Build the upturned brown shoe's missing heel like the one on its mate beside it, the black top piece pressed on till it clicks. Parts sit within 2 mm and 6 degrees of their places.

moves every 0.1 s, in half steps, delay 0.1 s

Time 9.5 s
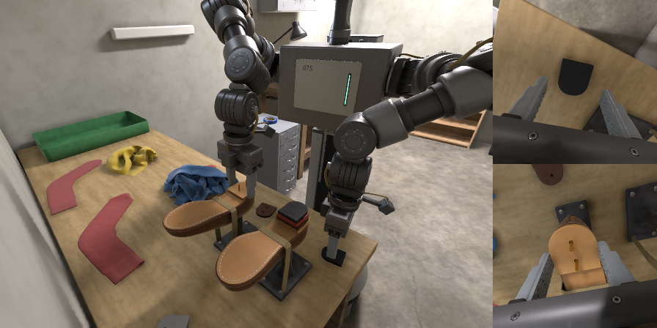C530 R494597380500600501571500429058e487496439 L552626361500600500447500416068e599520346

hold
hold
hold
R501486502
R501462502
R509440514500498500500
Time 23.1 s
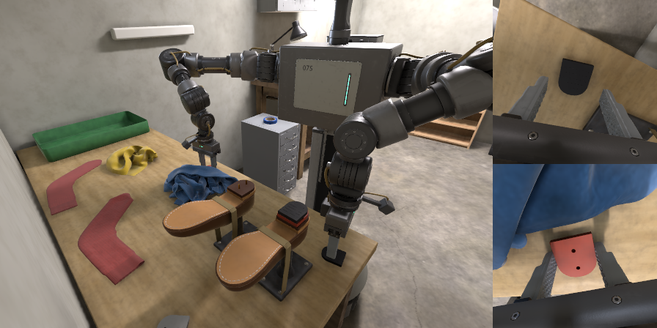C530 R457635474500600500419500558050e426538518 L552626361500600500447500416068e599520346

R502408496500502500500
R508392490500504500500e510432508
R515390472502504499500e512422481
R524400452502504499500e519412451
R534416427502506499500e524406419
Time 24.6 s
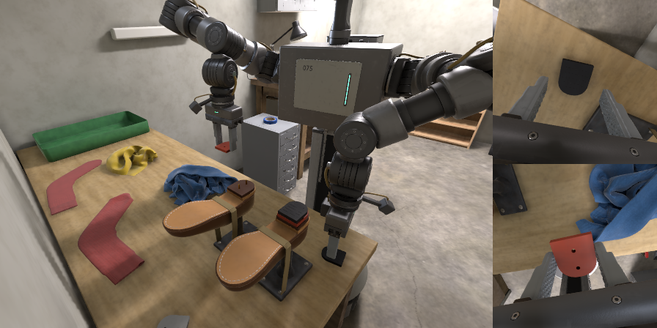C530 R484584419500600500426500567050e452495468 L552626361500600500446500416068e599520346

R552480394498504501500
R552490394498506501500
R549498398
R541502415498504501500
R530504439
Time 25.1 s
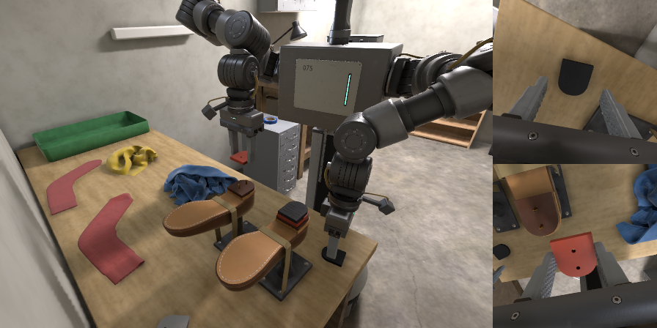C530 R496582395500600500428500570050e468496451 L552626361500600500447500416068e599520346

R515504467
hold
hold
hold
hold
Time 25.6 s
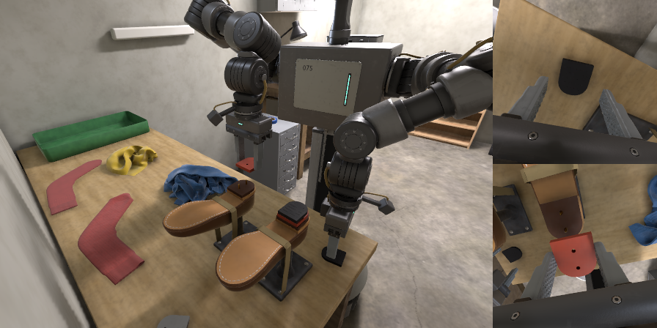C530 R499582389500600500429500571050e474498445 L552626361500600500446500416068e599520346

R489502483
R479508466
R473514458
R474520459500500500500
R482522476
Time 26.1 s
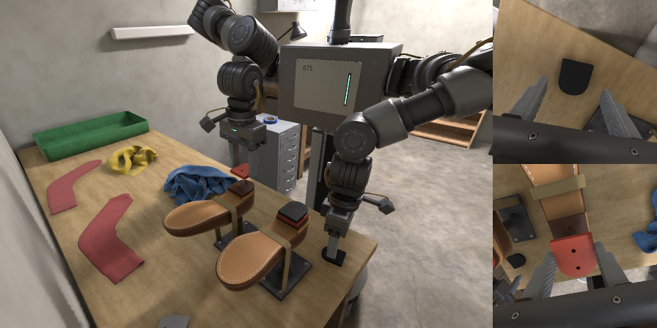C530 R495585381500600500429500571050e478501440 L552626361500600500447500415068e599520346

R494524490
R497522499
R498520501e499506498
R498520501
R502520499
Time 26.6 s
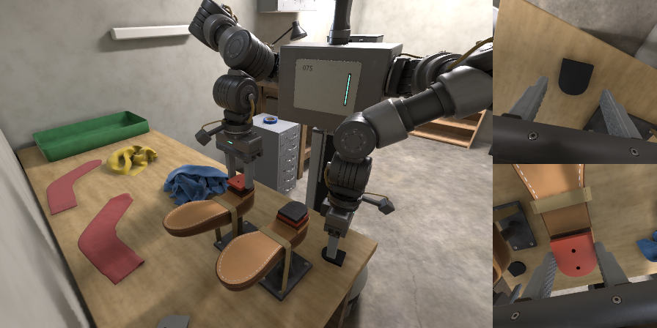C530 R494590380500600500429500571050e478504439 L552626361500600500447500416068e599520346

R500514500
R500506500
hold
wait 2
R500500500500500500517
hold
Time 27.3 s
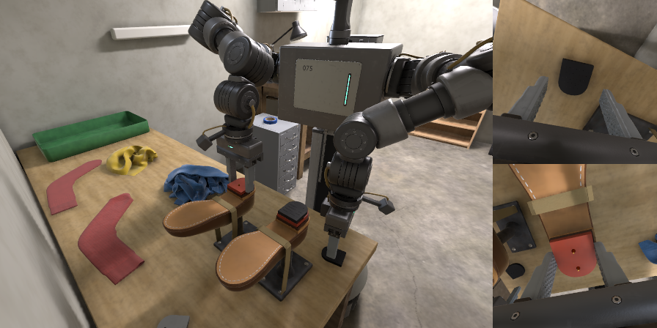C530 R494592380500600500429500571050e477505438 L552626361500600500447500416068e599520346

hold
hold
R497488502 L500512500
R490466504 L499532503e501542490
R469450510 L499546503e500556488
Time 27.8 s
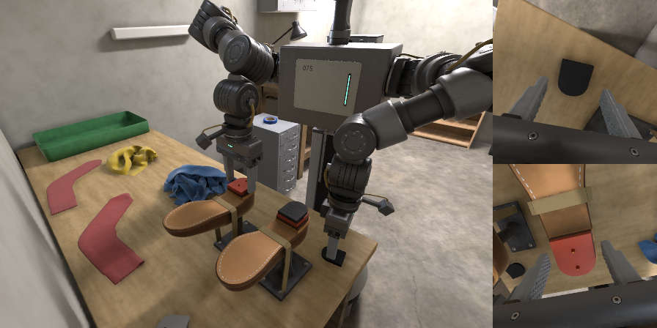C530 R493590380500600500429500571067e477503439 L552629361500600500446500416068e599524345

R440446521 L501546502
R416454532 L500534500500500500466
R403464537 L498518501
R400476539
R400484539
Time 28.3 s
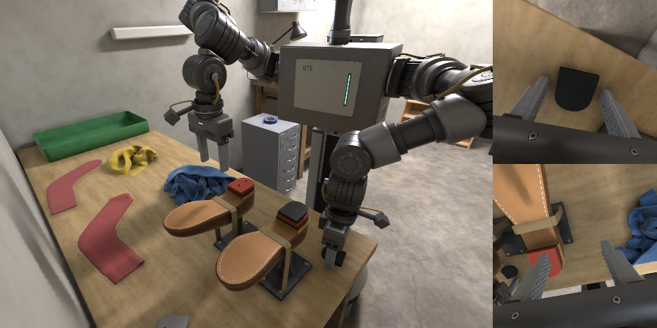C530 R475580387500600500429500571067e471497447 L552636361500600500447500415060e598531344

R400486539
R400486537
R413488531
R432492526
R456494516
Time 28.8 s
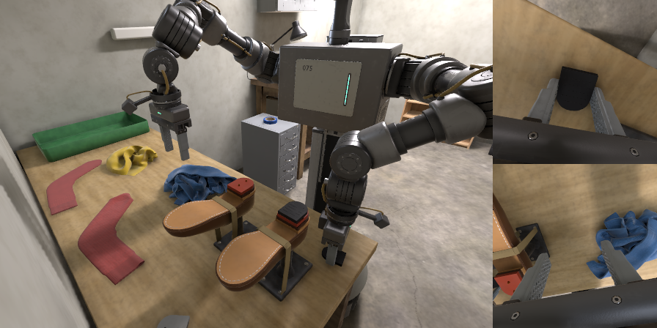C530 R449576396500600500429500571067e460496458 L552636361500600500447500415042e598531344

R481496507 L500500500500500500490
hold
hold
hold
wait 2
L500474500500506500500
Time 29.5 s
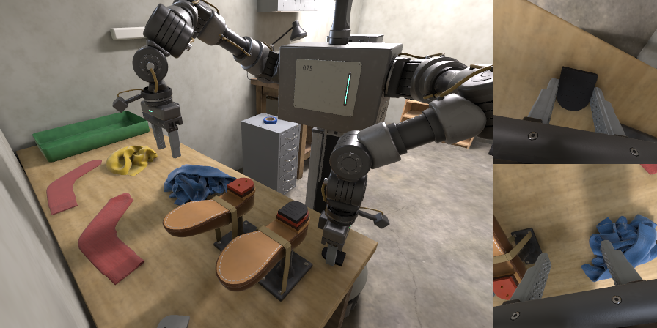C530 R447576397500600500429500571067e460496459 L552636361500600500447500415042e598531344

L500444500500516500500
L499414503500536500500
L497398507500554500500e514418515
L490392514500564500500e507412522
L482394523500564500500e499414529
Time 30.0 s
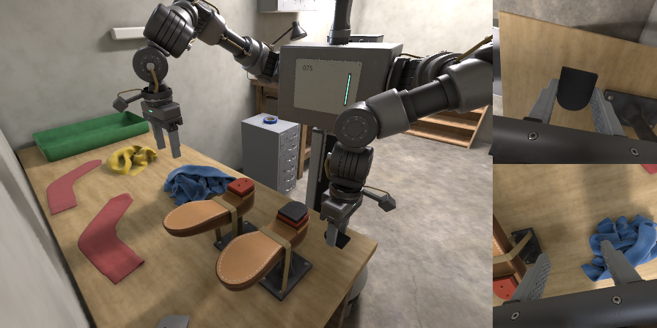C530 R447576397500600500429500571067e460496459 L551615362500600500421500439042e601514347

L471400537500564500500
L463406547500564500500
L455414556500566500500
L448422561500564500500
L436432559502564499500
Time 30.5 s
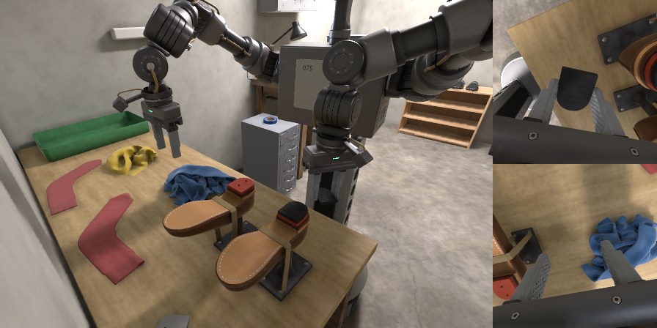C530 R447576397500600500429500571067e460496459 L541592374500600500400500492042e595497357

L423444553502564499500e436454559
L409460543500564500500
L401474534500564500500
L396488523500564500500
L394498515499562503500
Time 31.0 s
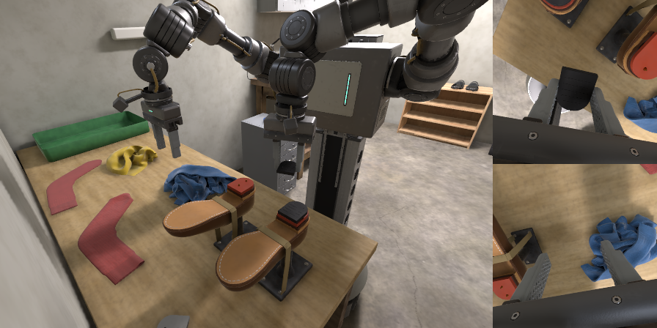C530 R447576397500600500429500571067e460496459 L520582384501600500410501543042e580490369

L412504510499550503500
L435504505498538501500
L466502502498520501500
hold
R502500499
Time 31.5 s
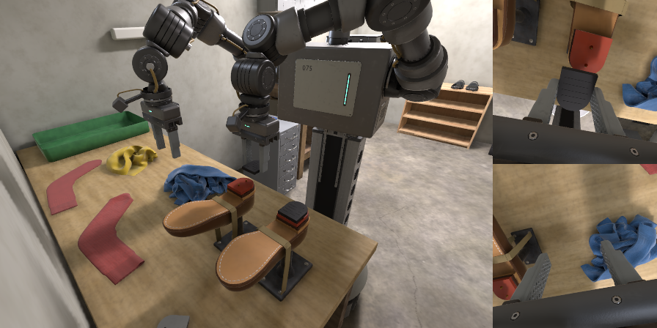C530 R447576397500600500429500571067e460496459 L503582386500600499429501570042e564492381

hold
hold
L486502492
L471506483
L462510477
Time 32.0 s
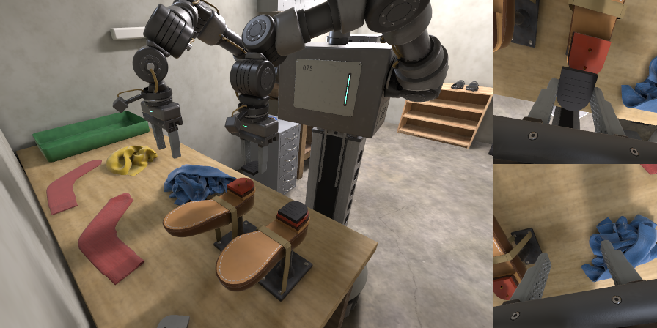C530 R447576397500600500429500571067e460496459 L501583384500600500429500570042e562494382

L461514475
L471518483
L485524491
L495522496
L499518498
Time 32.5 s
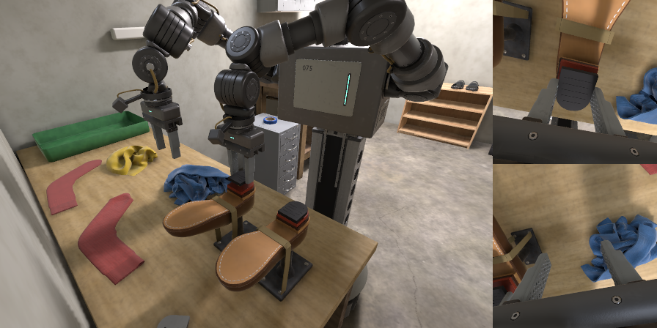C530 R447576397500600500429500571067e460496459 L494588381500600499429500570043e556499384

L500516500
L500514500
L500508500
hold
hold
L502510499
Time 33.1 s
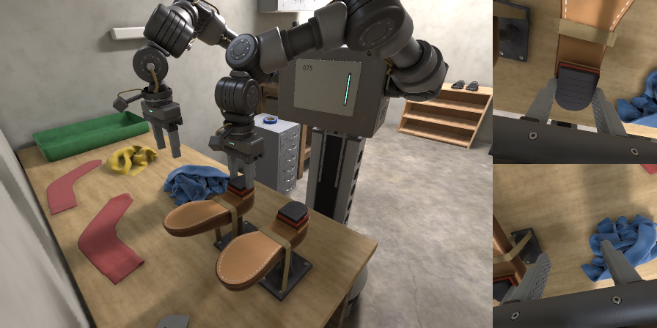C530 R447576397500600500429500571067e460496459 L494590381500600500429500570046e556501384

L502518499
L502526499
L502532499502500499500
L502536499
L502540499
hold
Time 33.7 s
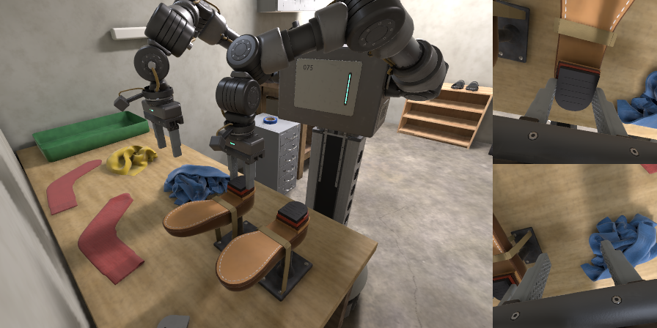C530 R447575398500600500429500571067e459496459 L494591381499600499429500570046e556501383

hold
L502526499
L502512499
L502502499
L502496499
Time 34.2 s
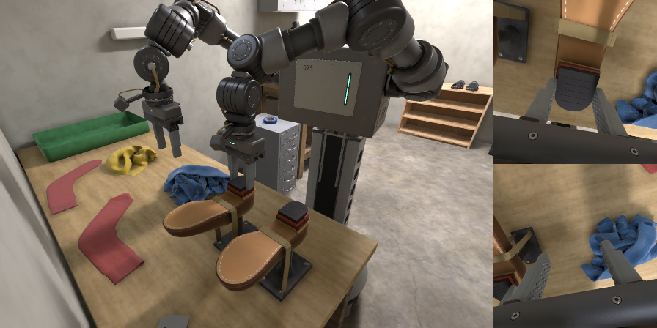C530 R447576397500600500429500571067e460496459 L494591381499600499429500570046e556501383

hold
hold
L502496499500500500517
hold
hold
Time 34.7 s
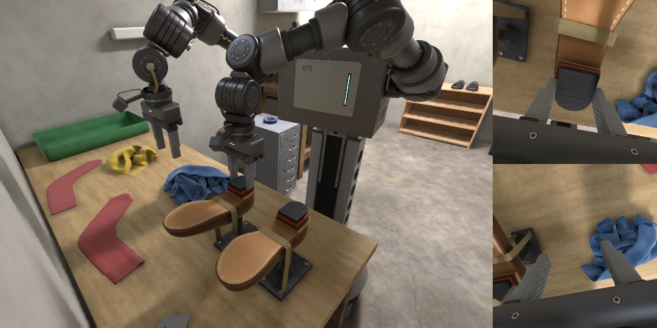C530 R447576397500600500429500571067e460496459 L494591381499600500429500570046e556501383

hold
hold
L500500500
L500496500502500499540
L503476501502500499540
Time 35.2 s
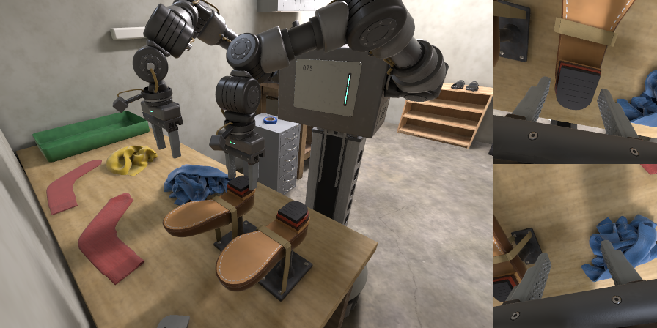C530 R447576397500600500429500571067e460496459 L494590381500600500429500570070e556500383

L508452502500500500528e513464513
L526426507
L545414512
L559406515
L558412513
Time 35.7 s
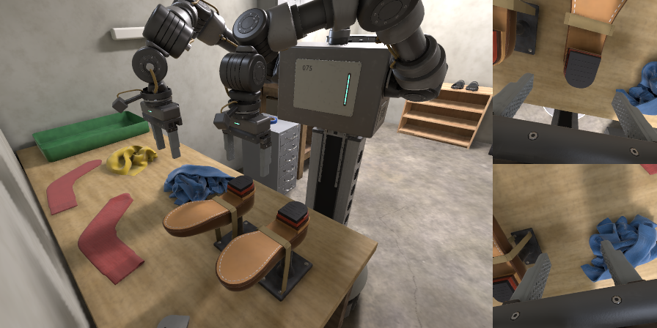C530 R447576397500600500429500571067e460496459 L501574382500600500429500570105e566487384

L550426511
L537446510
L520472506
hold
hold
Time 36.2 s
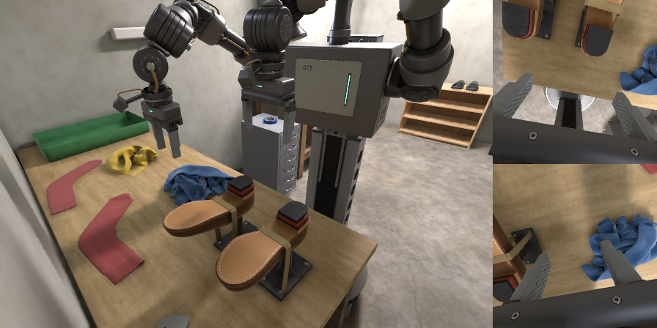C530 R447576397500600500429500571067e460496459 L510560385500600500429500570105e575479385

L497500499
hold
hold
hold
hold
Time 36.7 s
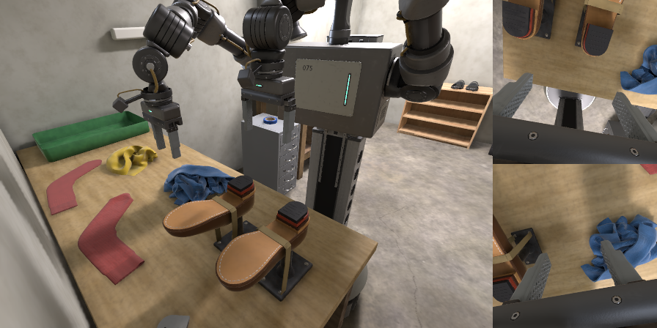C530 R447576397500600500429500571067e460496459 L510560384500600500429500570105e574479385

hold
hold
hold
hold
hold
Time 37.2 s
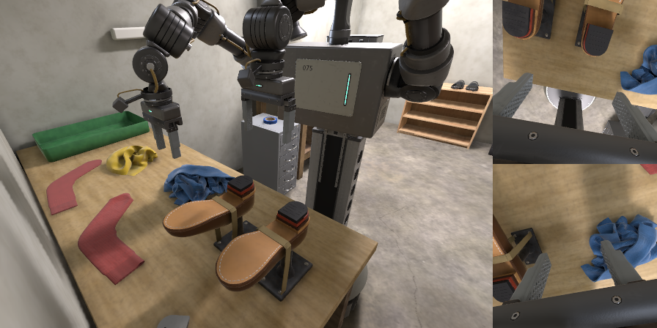C530 R447576397500600500429500571067e460496459 L510560384500600500429500570105e574479385

done
